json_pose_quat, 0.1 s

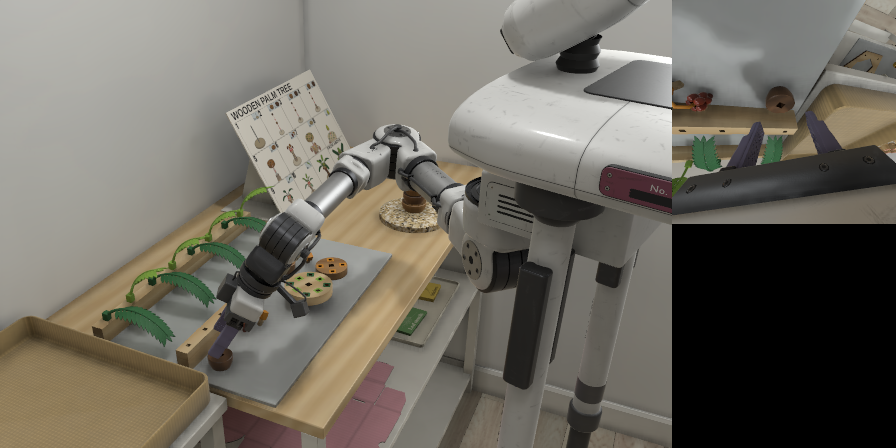R 606 275 68, 40 35 -84, -66 75 -1, 59. Base. Camera -159 865 774, 57 -68 -46, -76 -64 -1
{"arm": {"position": [0.606, 0.275, 0.068], "rotation": [0.261, -0.342, 0.897, 0.096], "gripper": 0.059}, "base": [0.000, 0.000, 0.000]}

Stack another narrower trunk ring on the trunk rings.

{"arm": {"position": [0.606, 0.274, 0.061]}}
